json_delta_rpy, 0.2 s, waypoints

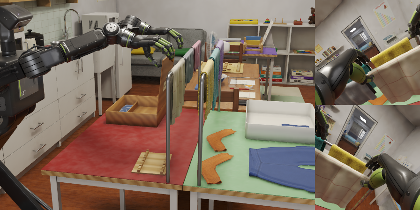R 748 -106 1246, 57 10 -82, 82 0 57, 47, tips 15 16 125, 21 78 126, 4 78 125, -12 78 122, -27 80 109. L 748 82 1252, 57 -9 -81, -82 0 -58, 45, tips 15 -17 124, 21 -77 125, 4 -77 125, -13 -77 122, -28 -80 110. Base. Camera 1047 -1532 1527, -21 93 -30, 98 22 -1

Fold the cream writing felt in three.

{"right": {"position": {"x": 4.7, "y": 0.0, "z": -6.1}, "thumb": {"thumb_x": -0.1, "thumb_y": -0.5, "thumb_z": 0.0}, "index": {"index_x": 0.1, "index_y": 0.6, "index_z": 0.0}, "middle": {"middle_x": 0.0, "middle_y": 0.8, "middle_z": 0.0}, "ring": {"ring_x": 0.0, "ring_y": 0.6, "ring_z": -0.1}, "little": {"little_x": -0.1, "little_y": -0.2, "little_z": 0.0}}, "left": {"position": {"x": 4.7, "y": 0.0, "z": -6.1}, "thumb": {"thumb_x": 0.1, "thumb_y": 0.0, "thumb_z": 0.0}, "index": {"index_x": 0.0, "index_y": 0.4, "index_z": 0.0}, "middle": {"middle_x": 0.0, "middle_y": -0.1, "middle_z": 0.0}, "ring": {"ring_x": 0.0, "ring_y": 0.3, "ring_z": 0.0}, "little": {"little_x": 0.1, "little_y": -0.2, "little_z": 0.0}}}
